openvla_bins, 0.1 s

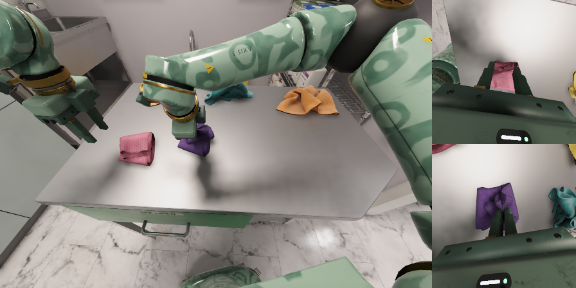R -70 -46 428, -1 23 97, 0 -97 23, 5. L -312 -32 375, 0 65 76, 13 -75 64, 38. Base. Head -12 50. Camera 1205, 0 -64 -77

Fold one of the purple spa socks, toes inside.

128 132 129 132 128 127 0 128 128 128 128 128 128 89 128 128 128 128 128
